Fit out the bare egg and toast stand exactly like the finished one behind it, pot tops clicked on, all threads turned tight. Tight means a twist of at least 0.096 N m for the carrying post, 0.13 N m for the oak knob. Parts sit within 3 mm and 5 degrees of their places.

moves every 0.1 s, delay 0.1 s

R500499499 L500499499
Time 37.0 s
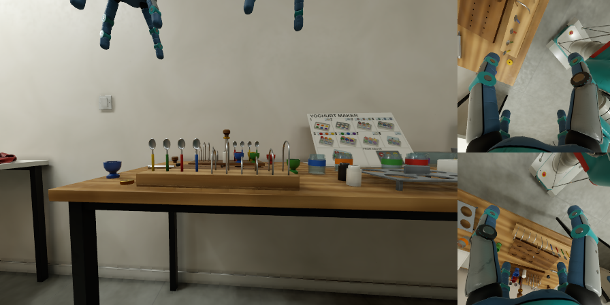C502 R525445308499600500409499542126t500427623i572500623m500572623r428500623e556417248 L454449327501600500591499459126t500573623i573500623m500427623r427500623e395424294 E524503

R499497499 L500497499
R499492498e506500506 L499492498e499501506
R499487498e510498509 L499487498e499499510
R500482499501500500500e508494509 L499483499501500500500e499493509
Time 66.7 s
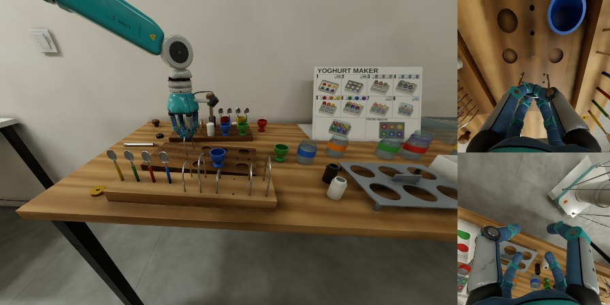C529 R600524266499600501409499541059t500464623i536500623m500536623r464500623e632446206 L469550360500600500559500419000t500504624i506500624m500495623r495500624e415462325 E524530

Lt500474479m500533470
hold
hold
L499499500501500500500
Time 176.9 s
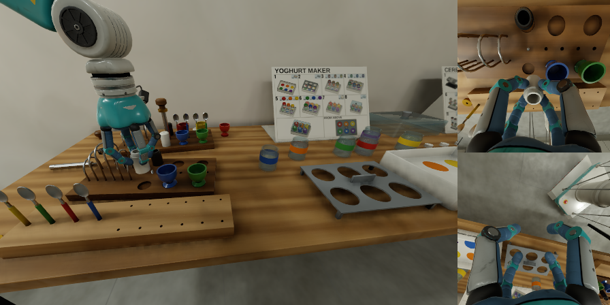C529 R600524266499600501409499541059t500464623i536500623m500536623r464500623e632446206 L451547323500600500570500572023t500518623i519500622m500482623r482500622e392452313 E524530

L497516501
L500507500
hold
hold
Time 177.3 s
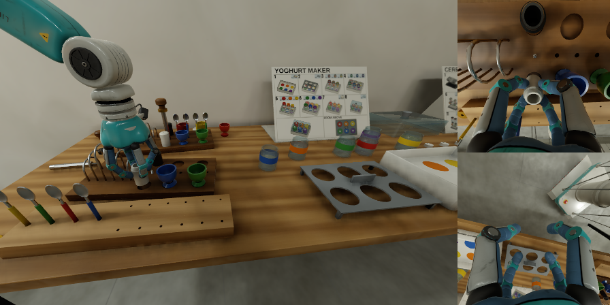C529 R600524266499600501409499541059t500464623i536500623m500536623r464500623e632446206 L448555324500600500570500572023t500518623i519500622m500482623r482500622e392456314 E524530

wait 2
L500500499
L500502498
L500503498501500499500
L500503499t500485492m500521489
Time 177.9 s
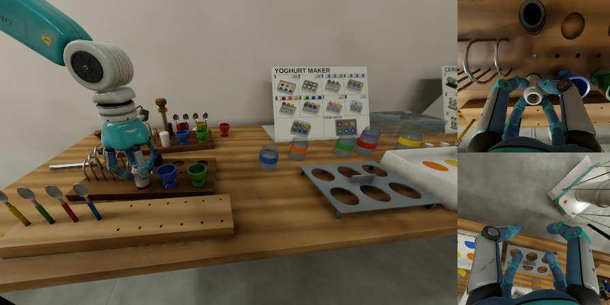C529 R600524266499600501409499541059t500464623i536500623m500536623r464500623e632446206 L449556323500600501570499572023t500518623i519500622m500482623r482500622e392457315 E524530

L499502500e504498502
L499502500e504499502
L500502500
L500503499
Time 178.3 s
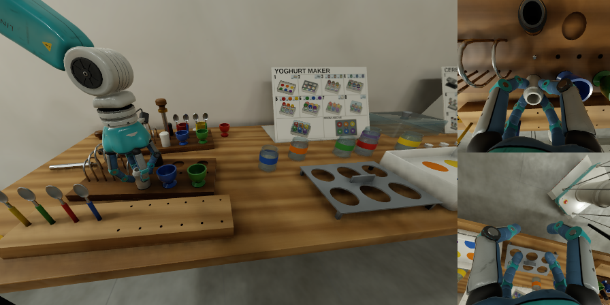C529 R600524266499600501409499541059t500464623i536500623m500536623r464500623e632446206 L448558324500600501569499572023t500518623i519500622m500482623r482500622e393457315 E524530

L500502499
L500502499
L500501499
L500500499
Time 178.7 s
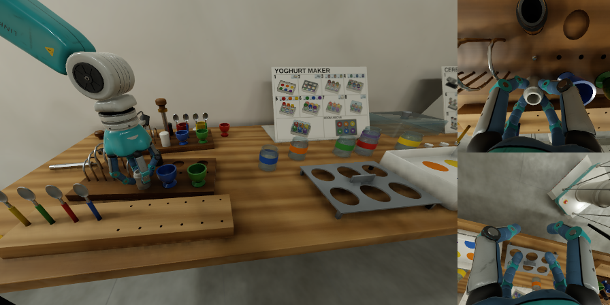C529 R600524266499600501409499541059t500464623i536500623m500536623r464500623e632446206 L449559324500600501569499572023t500518623i519500622m500482623r482500622e394458315 E524530

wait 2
Lt500492496i489500495m500511495r511500495
Lt500500501i499500500m500501500r501500500
Lt500502500i501500500m500499500r499500500
Lt500503500i502500500m500497500r497500500
Lt500503500i503500500m500497500r496500500
Lt500508500i508500500m500492500r492500500
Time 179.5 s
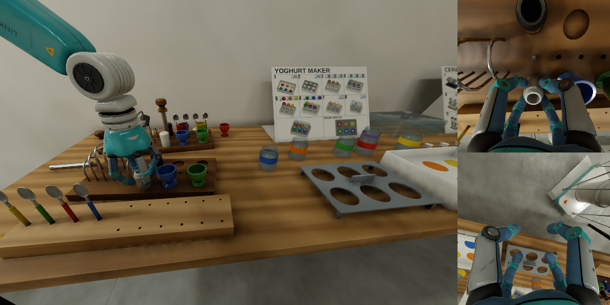C529 R600524266499600501409499541059t500464623i536500623m500536623r464500623e632446206 L449559323500600501570499572028t500521623i521500623m500479623r480500623e394458316 E524530

Lr492500500
Li505500500
hold
hold
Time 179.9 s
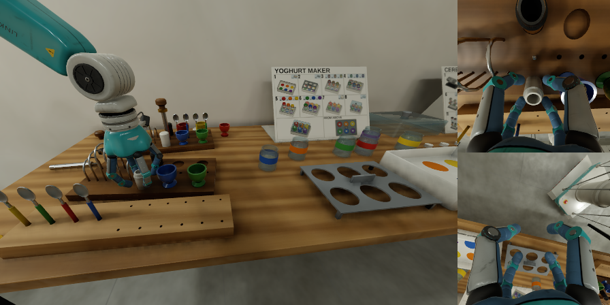C529 R600524266499600501409499541059t500464623i536500623m500536623r464500623e632446206 L449560323500600501569499572043t500529623i528500623m500472623r472500623e394458316 E524530

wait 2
L500494499
L500487499t500502500i502500500m500498500r498500500
L500477500
L498468501
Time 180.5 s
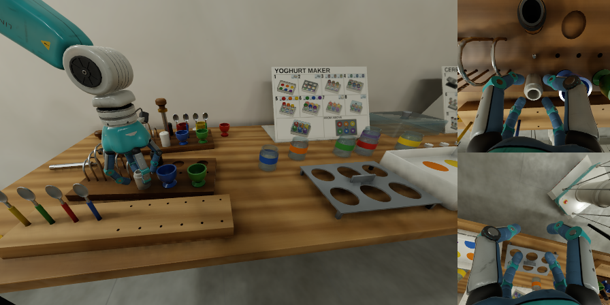C529 R600524266499600501409499541059t500464623i536500623m500536623r464500623e632446206 L449556323500600501570499572045t500529623i529500623m500471623r471500623e393457315 E524530

L491464506500498500500
L483464512499497500500
L474470520499496500500
L467477527500496500500
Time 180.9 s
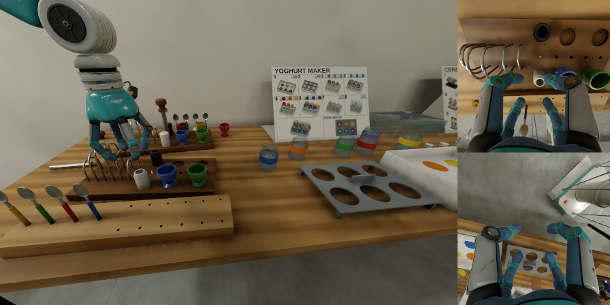C529 R600524266499600501409499541059t500464623i536500623m500536623r464500623e632446206 L444541328501600501567499574047t500530623i530500623m500470623r470500623e386450308 E524530

L463485530500496500500
L462491531499496500500e488497487
L461495531499496500500
L461497532500497500500
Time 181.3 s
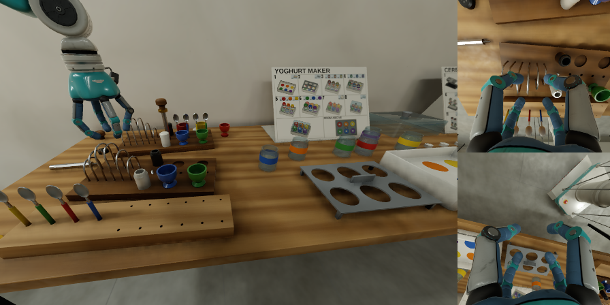C529 R600524266499600501409499541059t500464623i536500623m500536623r464500623e632446206 L428536341501600500563499578047t500530623i530500623m500470623r470500623e378449300 E524530

L460499532500497501500
L461499533500496501500
L461502532500496500500
L462505531500496500500
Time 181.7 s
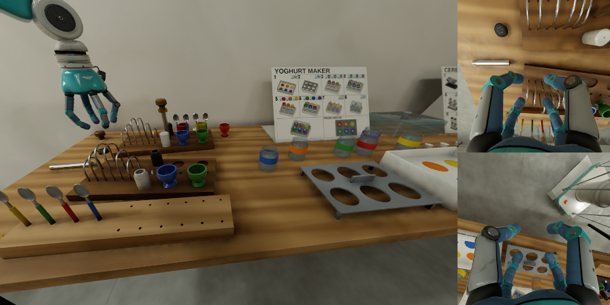C529 R600524266499600501409499541059t500464623i536500623m500536623r464500623e632446206 L411536356500600500558500581047t500530623i530500623m500470623r470500623e377450299 E524530

L462511531500496500500
L465517529501496500500
L469527525501496500500e515517519
L475534520500496501500
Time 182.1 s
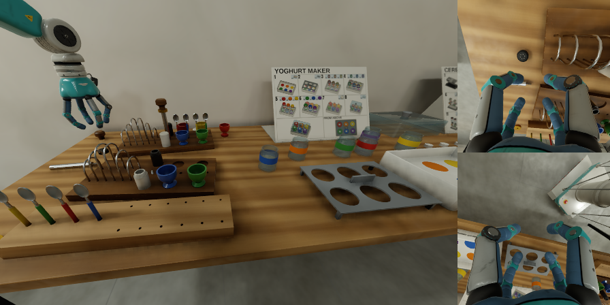C529 R600524266499600501409499541059t500464623i536500623m500536623r464500623e632446206 L395543369501600500553500585047t500530623i530500623m500470623r470500623e380455304 E524530

L484536514500497501500
L492535507501497500500
L496526502
L498515500
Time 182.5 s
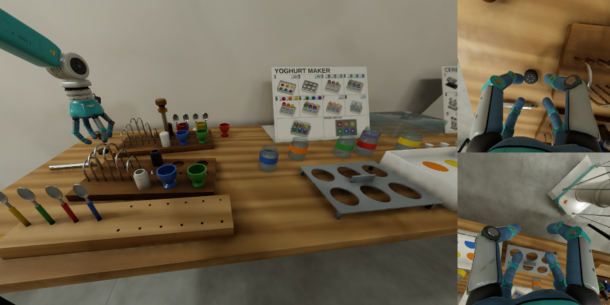C529 R600524266499600501409499541059t500464623i536500623m500536623r464500623e632446206 L389559374500600500549500587047t500530623i530500623m500470623r470500623e386466312 E524530

L500506499
hold
hold
hold
